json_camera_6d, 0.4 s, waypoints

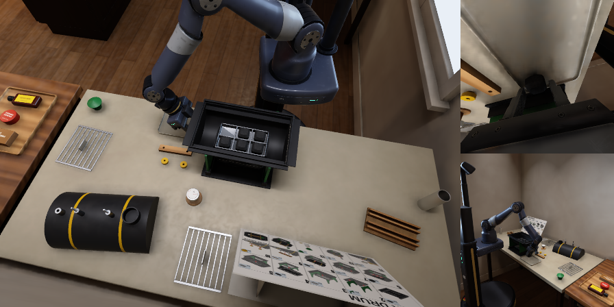R -129 -96 995, 51 49 71, 20 -86 46, 49. Base. Camera 1630, 1 -47 -88
{"arm": {"position": [-0.129, -0.096, 0.995], "rotation": [-0.839, 0.092, 0.536, 0.200, -0.864, 0.462], "gripper": 0.049}, "base": [0.000, 0.000, 0.000]}

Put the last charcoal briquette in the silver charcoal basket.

{"arm": {"position": [-0.129, -0.096, 0.995], "rotation": [-0.838, 0.098, 0.536, 0.195, -0.865, 0.463], "gripper": 0.010}, "base": [0.000, 0.000, 0.000]}
